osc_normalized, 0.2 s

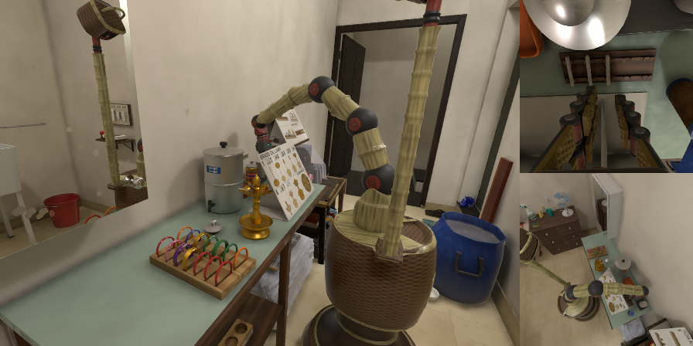R 587 -237 92, -28 1 -96, 0 -100 -1, 22. Base. Camera 32 1035 501, 42 -86 -29, -90 -44 2

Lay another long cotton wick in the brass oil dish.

[0.004, -0.025, -0.140, 0.004, -0.001, -0.002, 0.67, 0.000, 0.000, 0.000]
